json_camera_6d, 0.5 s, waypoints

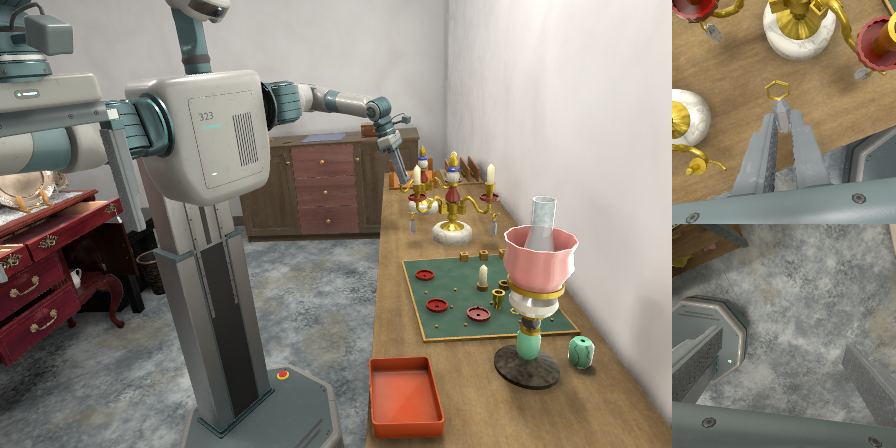R -284 19 430, 9 92 37, -61 34 -72, 128. L 240 -159 1418, 37 89 24, -37 38 -85, 15. Base. Camera 594, -9 -92 -37
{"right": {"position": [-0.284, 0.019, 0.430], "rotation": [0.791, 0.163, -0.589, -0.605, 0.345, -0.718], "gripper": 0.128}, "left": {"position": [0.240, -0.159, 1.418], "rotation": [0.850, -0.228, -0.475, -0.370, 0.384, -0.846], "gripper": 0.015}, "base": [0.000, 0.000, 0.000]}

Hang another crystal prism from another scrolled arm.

{"right": {"position": [-0.284, 0.019, 0.430], "rotation": [0.791, 0.164, -0.589, -0.605, 0.344, -0.718], "gripper": 0.128}, "left": {"position": [0.202, -0.102, 1.531], "rotation": [0.734, -0.657, -0.171, 0.119, 0.372, -0.921], "gripper": 0.000}, "base": [0.000, 0.000, 0.000]}
